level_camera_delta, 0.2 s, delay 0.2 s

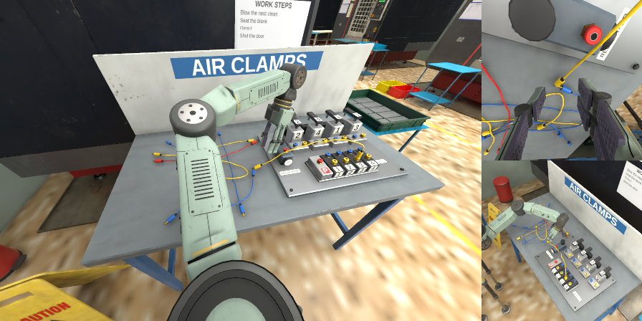R 106 391 491, -23 93 -27, 51 -12 -85, 45. Base. Head -4 44. Camera 494, 0 69 72, 100 0 0

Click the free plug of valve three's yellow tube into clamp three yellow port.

R492514501497503500500 B500500500
